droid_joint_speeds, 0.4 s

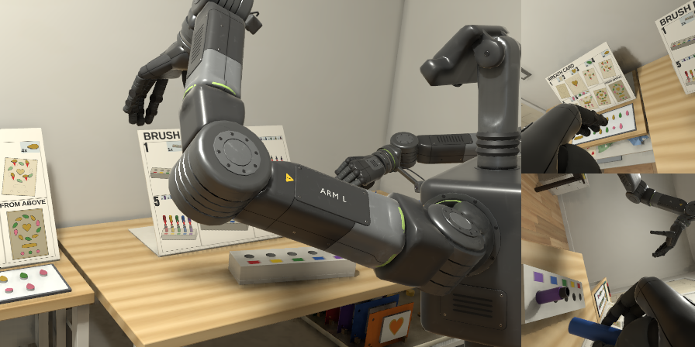R joints -24 98 29 119 158 -37 -114, 439 -225 147, 57 41 -71, -20 91 36, 8, tips 16 30 124, 16 61 125, 7 45 63, -10 43 56, -22 42 51. L joints 127 52 -71 94 -95 103 -140, 499 281 366, 0 0 -100, -100 0 0, 96, tips 15 12 123, 21 -106 124, 4 -106 125, -13 -107 122, -28 -104 102. Torso joints 189. Base. Camera -176 999 543, 55 -80 -25, -81 -58 8

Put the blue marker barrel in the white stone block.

[-0.62, 0.36, 0.62, 0.14, -0.04, 0.15, -0.43, 1.00, 0.000, 0.005, -0.002, 0.003, -0.003, -0.001, 0.000, 0.000, 0.000, 0.000, 0.000, 0.000, 0.000, 0.000, 0.000, 0.01, 0.00, 0.00, -0.01, 0.00, 0.01, 0.00, 0.00, 0.000, 0.000, 0.000, 0.000, 0.000, 0.000, 0.000, 0.000, 0.000, 0.000, 0.000, 0.000, 0.000, 0.000, 0.000, -0.003, 0.000, 0.000, 0.000]
